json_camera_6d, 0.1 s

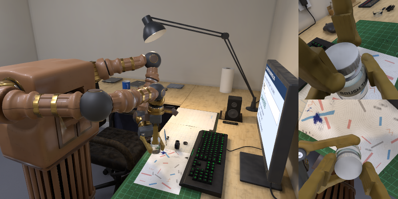R 27 166 896, 0 94 33, -4 33 -94, 38. L 30 211 904, 37 59 -72, -92 12 -37, 41. Camera 1350, 0 -94 -33
{"right": {"position": [0.027, 0.166, 0.896], "rotation": [0.999, 0.018, -0.041, -0.045, 0.331, -0.942], "gripper": 0.038}, "left": {"position": [0.030, 0.211, 0.904], "rotation": [0.126, -0.800, -0.586, -0.921, 0.125, -0.368], "gripper": 0.041}}

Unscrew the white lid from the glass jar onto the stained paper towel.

{"right": {"position": [0.027, 0.163, 0.894], "rotation": [0.891, -0.144, 0.430, 0.453, 0.297, -0.840], "gripper": 0.026}, "left": {"position": [0.029, 0.211, 0.904], "rotation": [0.123, -0.799, -0.588, -0.922, 0.128, -0.366], "gripper": 0.030}}
